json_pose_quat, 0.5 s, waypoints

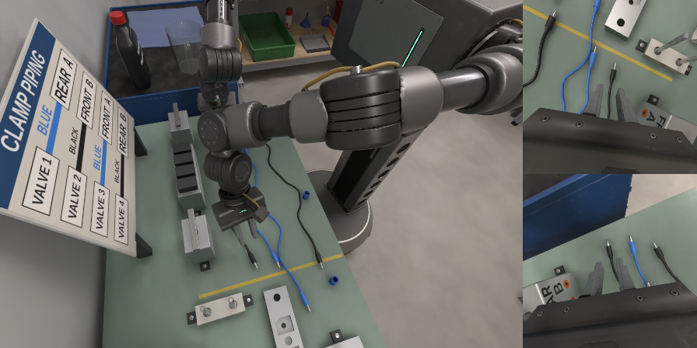R 507 -218 71, -15 -38 -91, -93 36 0, 24. L 608 202 72, -1 39 -92, 100 1 0, 24. Camera 700 405 680, -28 -48 -83, -89 46 4
{"right": {"position": [0.507, -0.218, 0.071], "rotation": [0.172, 0.555, -0.805, 0.118], "gripper": 0.024}, "left": {"position": [0.608, 0.202, 0.072], "rotation": [0.141, -0.691, -0.696, -0.138], "gripper": 0.024}}

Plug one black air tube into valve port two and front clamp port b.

{"right": {"position": [0.498, -0.241, 0.018], "rotation": [0.174, 0.557, -0.802, 0.122]}, "left": {"position": [0.613, 0.233, 0.018], "rotation": [0.140, -0.690, -0.696, -0.142]}}
